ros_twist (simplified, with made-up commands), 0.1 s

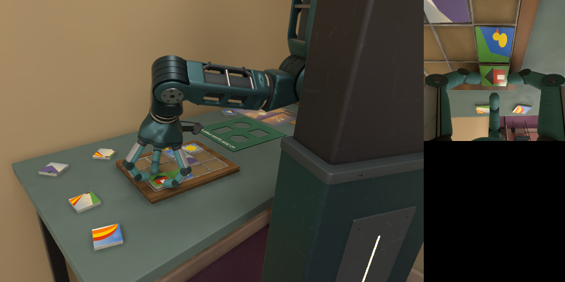R 148 276 23, -5 19 -98, -98 19 9, 41, tips 0 -34 138, 29 17 138, -17 10 132. Base. Camera -409 350 376, 85 -31 -42, -33 -94 4

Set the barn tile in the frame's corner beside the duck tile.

twist: {linear: {x: 0.008, y: -0.012, z: 0.055}, angular: {x: 0.00, y: 0.00, z: 0.00}}
gripper: {position: 0.045}
thumb: {thumb_x: 0.000, thumb_y: -0.013, thumb_z: 0.022}
index: {index_x: 0.009, index_y: 0.009, index_z: 0.020}
middle: {middle_x: -0.010, middle_y: 0.000, middle_z: 0.000}
cmd_vel: {linear: {x: 0.000, y: 0.000}, angular: {z: 0.00}}
